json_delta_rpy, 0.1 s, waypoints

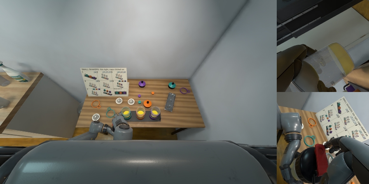R 239 108 1046, -2 -13 -99, 83 55 -9, 96, tips 17 -21 117, 30 115 119, 6 115 120, -19 115 116. L 256 106 879, 46 -86 -23, 89 45 7, 50, tips 22 -10 122, 27 -81 124, 6 -72 128, -15 -76 121. Base. Head 0 58. Camera 118 0 1656, 53 0 -85, 0 -100 0

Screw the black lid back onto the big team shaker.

{"right": {"position": {"x": 0.8, "y": 0.4, "z": -0.5}, "rotation": {"roll": 3.3, "pitch": 4.5, "yaw": 44.3}, "thumb": {"thumb_x": -0.1, "thumb_y": -0.2, "thumb_z": -0.1}, "index": {"index_x": 0.1, "index_y": -0.3, "index_z": 0.2}, "middle": {"middle_x": 0.0, "middle_y": 0.3, "middle_z": -0.1}, "ring": {"ring_x": -0.1, "ring_y": -0.6, "ring_z": 0.2}}, "left": {"position": {"x": 0.5, "y": 0.2, "z": -0.1}, "rotation": {"roll": 0.4, "pitch": 0.1, "yaw": 0.1}, "grip": 0.37, "thumb": {"thumb_x": -0.6, "thumb_y": -43.9, "thumb_z": -11.0}, "index": {"index_x": -2.0, "index_y": 20.5, "index_z": -2.6}, "middle": {"middle_x": 0.0, "middle_y": 27.7, "middle_z": -9.6}, "ring": {"ring_x": -0.1, "ring_y": 5.2, "ring_z": -0.7}}, "base": {"forward": 0.1, "left": -0.1, "turn_left": 0.0}, "head": {"pan": -0.6, "tilt": -0.2}}
